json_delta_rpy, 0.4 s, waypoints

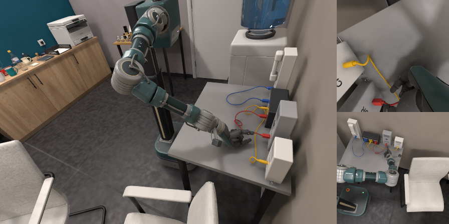R 533 -394 48, 91 41 -9, -8 -6 -100, 14, tips 15 26 124, 15 68 126, 7 43 74, -10 40 66, -22 39 59. Base. Camera 473 -906 624, -38 67 -64, 92 36 -17

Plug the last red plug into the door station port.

{"arm": {"position": {"x": -25.9, "y": -2.9, "z": 47.2}, "rotation": {"roll": -18.8, "pitch": 5.1, "yaw": 17.1}, "grip": 0.25, "thumb": {"thumb_x": 0.0, "thumb_y": -8.6, "thumb_z": 0.0}, "index": {"index_x": 0.2, "index_y": 7.3, "index_z": 0.0}, "middle": {"middle_x": -0.8, "middle_y": -0.4, "middle_z": 0.2}, "ring": {"ring_x": 0.1, "ring_y": -0.3, "ring_z": -0.3}, "little": {"little_x": 1.0, "little_y": 0.0, "little_z": 1.0}}}
